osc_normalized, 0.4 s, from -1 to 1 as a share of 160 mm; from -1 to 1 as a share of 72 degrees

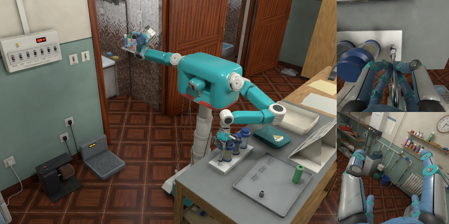R 412 -292 1446, 90 44 -7, 39 -86 -33, 126, tips 0 -73 123, 72 0 123, 0 72 123, -72 0 123. L 366 406 978, 1 0 -100, 72 70 0, 4, tips 0 10 120, 8 0 119, 0 -7 119, -8 0 119. Base. Camera 1505 1071 1996, -61 -60 -52, -71 71 2

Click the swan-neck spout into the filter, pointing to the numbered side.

[0.000, 0.000, 0.000, 0.000, 0.000, 0.000, -1.00, 0.000, 0.000, 0.000, 0.000, 0.000, 0.000, 0.000, 0.000, 0.000, 0.000, 0.000, 0.000, -0.003, 0.002, -0.037, 0.000, 0.000, 0.000, 1.00, 0.000, 0.005, 0.010, 0.000, 0.000, 0.000, 0.006, 0.019, -0.020, 0.000, -0.019, 0.000, 0.000, 0.000, 0.000]
